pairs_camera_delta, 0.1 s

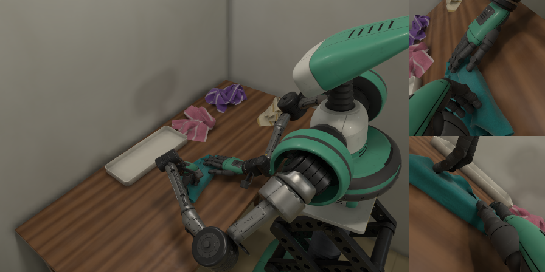R 79 178 1303, -24 62 75, -79 -57 22, 30, tips 55 104 74, 27 145 94, 4 153 102, -18 145 97, -40 121 88. L -53 191 1181, -2 82 57, -49 48 -72, 51, tips 14 -14 124, 21 -79 126, 4 -80 125, -13 -80 122, -28 -82 109. Base. Camera 1708, -4 -78 -62

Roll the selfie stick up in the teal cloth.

R: position x=-1 y=+0 z=+1 rotation rx=-0.2 ry=+0.1 rz=-0.1 grip=+1 thumb thumb_x=+0 thumb_y=+0 thumb_z=+0 index index_x=+0 index_y=-1 index_z=+3 middle middle_x=+0 middle_y=+0 middle_z=+0 ring ring_x=+0 ring_y=+0 ring_z=+0 little little_x=+0 little_y=+1 little_z=-2 | L: position x=+0 y=+0 z=+0 rotation rx=-0.1 ry=+0.0 rz=+0.0 thumb thumb_x=+0 thumb_y=+1 thumb_z=+0 index index_x=+0 index_y=+0 index_z=+0 middle middle_x=+0 middle_y=+0 middle_z=+0 ring ring_x=+0 ring_y=+0 ring_z=+0 little little_x=+0 little_y=+0 little_z=+0 | base forward=+0 left=+0 turn_left=+0.0
